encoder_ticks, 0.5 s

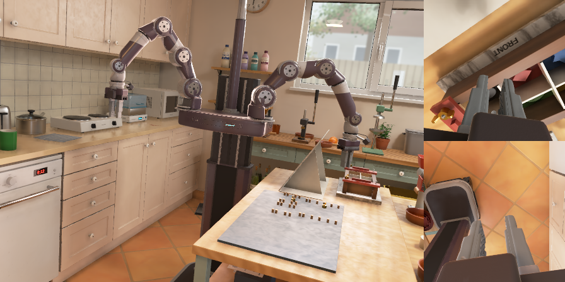R joints 43 23 5 115 0 37 -44, 320 -433 262, 0 0 -100, 0 -100 0, 27. L joints 111 37 32 79 -1 32 117, -93 590 131, -1 0 -100, -73 69 1, 17. Torso joints 870. Base. Camera 1740 576 486, -92 -34 -18, -36 93 10
2543,2312,2109,3356,2053,2463,1552,27,3307,2466,2413,2950,2039,2407,3375,17,870,0,0,2048

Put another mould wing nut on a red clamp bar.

2543,2312,2109,3355,2054,2465,1551,27,3070,2372,2471,3069,2048,2327,3337,17,870,0,0,2048
